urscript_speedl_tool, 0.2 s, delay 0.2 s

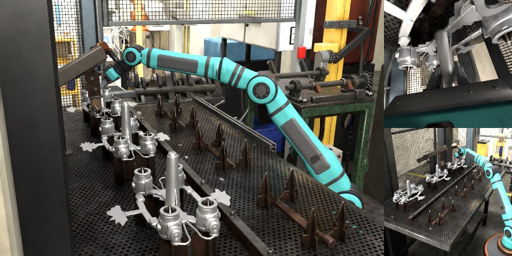R -402 417 1807, -72 67 16, -21 0 -98, 30. Camera 1480, 0 31 95, 100 -1 0

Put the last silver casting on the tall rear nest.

speedl(in_tool([0.004, -0.001, 0.007, 0.01, 0.00, -0.01]), a=5)
rq_move(94)
